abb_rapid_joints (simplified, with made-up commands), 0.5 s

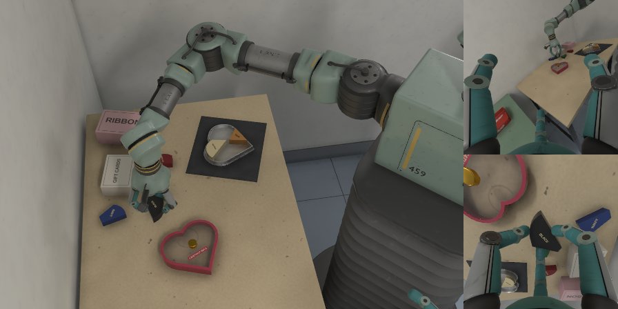R joints 81 85 -93 97 -121 93 -106, 381 -551 72, 1 -1 -100, 2 -100 1, 40, tips 0 -28 146, 25 14 146, -24 13 146. L joints 31 29 -10 115 -96 84 -146, 443 68 286, 6 -100 -7, -99 -7 12, 142, tips 0 82 147, 71 -41 147, -71 -41 147. Torso joints 355. Base. Camera 842 38 1139, -50 -38 -77, -59 81 -1
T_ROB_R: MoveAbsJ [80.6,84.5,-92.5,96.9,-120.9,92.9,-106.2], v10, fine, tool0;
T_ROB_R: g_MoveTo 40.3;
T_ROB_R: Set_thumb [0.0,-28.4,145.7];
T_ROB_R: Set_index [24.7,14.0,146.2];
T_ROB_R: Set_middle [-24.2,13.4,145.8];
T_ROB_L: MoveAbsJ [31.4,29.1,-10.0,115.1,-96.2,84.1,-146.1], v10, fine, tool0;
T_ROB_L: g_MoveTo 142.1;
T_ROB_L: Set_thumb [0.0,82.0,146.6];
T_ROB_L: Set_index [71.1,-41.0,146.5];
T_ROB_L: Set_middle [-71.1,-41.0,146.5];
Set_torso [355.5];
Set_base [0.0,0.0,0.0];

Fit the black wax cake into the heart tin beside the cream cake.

T_ROB_R: MoveAbsJ [82.1,109.6,-99.5,123.1,-123.4,88.6,-66.1], v300, fine, tool0;
T_ROB_R: g_MoveTo 25.4;
T_ROB_R: Set_thumb [0.0,-22.3,143.5];
T_ROB_R: Set_index [14.1,8.5,141.8];
T_ROB_R: Set_middle [-14.3,10.0,142.7];
T_ROB_L: MoveAbsJ [31.4,29.1,-10.2,114.9,-96.0,84.0,-146.2], v10, fine, tool0;
Set_base [0.1,0.1,0.0];
